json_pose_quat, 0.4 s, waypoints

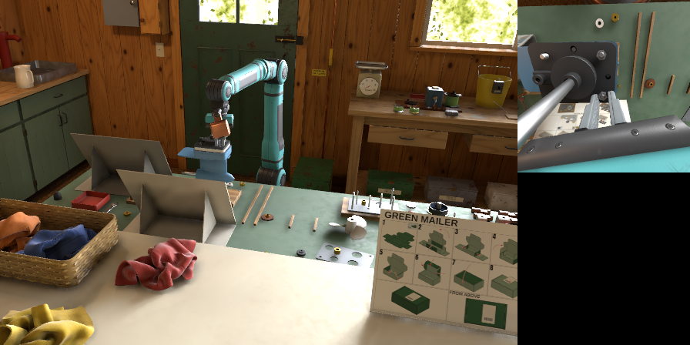R 609 -120 285, 0 0 -100, -20 98 0, 17. Base. Camera 2325 427 967, -89 -20 -41, -22 97 2
{"arm": {"position": [0.609, -0.120, 0.285], "rotation": [0.001, -0.102, 0.995, 0.001], "gripper": 0.017}, "base": [0.000, 0.000, 0.000]}

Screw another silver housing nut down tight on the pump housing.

{"arm": {"position": [0.606, -0.117, 0.285], "rotation": [0.000, -0.556, 0.831, 0.001]}}
